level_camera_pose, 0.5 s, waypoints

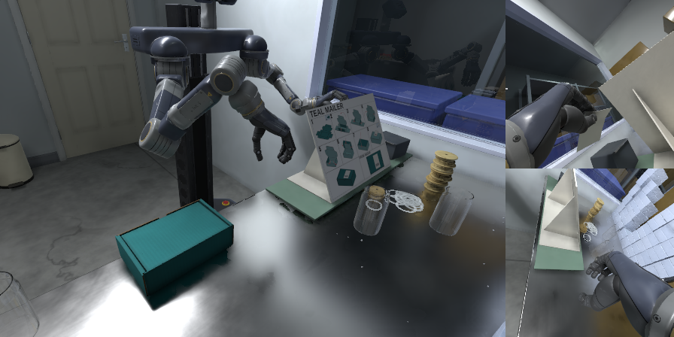R 62 320 650, 0 100 0, 98 0 18, 41, tips 15 19 124, 21 75 125, 4 75 125, -13 75 121, -28 76 110. L 422 323 1165, 77 28 -57, -26 96 11, 0, tips 16 -41 123, 21 -52 125, 4 -51 125, -13 -50 122, -27 -49 109. Base. Camera 1275, 2 49 87, 100 -5 0
R516580412500600500598500518041t500500500i500500500m500500500r500500500l500500500 L605581541577528443474596511000t500500500i500500500m500500500r500500500l500500500 B500500500

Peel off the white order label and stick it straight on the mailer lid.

Rt499499501m500499500 L583582522553536423463591517000t501489496i499507497m500503498r500501500
